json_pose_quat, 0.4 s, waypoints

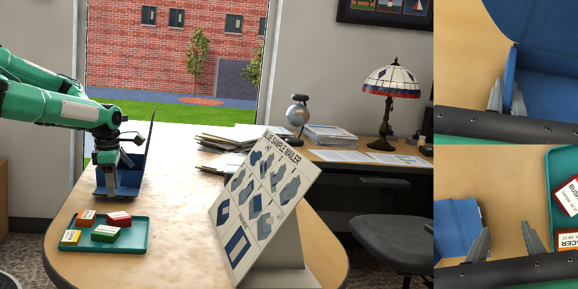R 591 -272 61, 13 4 -99, -8 -100 -5, 50. L 641 109 27, 68 -6 -73, -9 -100 -1, 9. Base. Camera 629 -1559 502, 19 96 -22, 98 -17 9
{"right": {"position": [0.591, -0.272, 0.061], "rotation": [0.023, -0.997, 0.040, -0.067], "gripper": 0.050}, "left": {"position": [0.641, 0.109, 0.027], "rotation": [0.014, 0.928, -0.043, 0.369], "gripper": 0.009}, "base": [0.000, 0.000, 0.000]}

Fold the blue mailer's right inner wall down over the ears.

{"right": {"position": [0.592, -0.263, 0.026], "rotation": [0.023, -0.997, 0.041, -0.065], "gripper": 0.040}, "left": {"position": [0.643, 0.109, 0.011], "rotation": [0.015, 0.923, -0.043, 0.382], "gripper": 0.007}, "base": [0.000, 0.001, 0.000]}
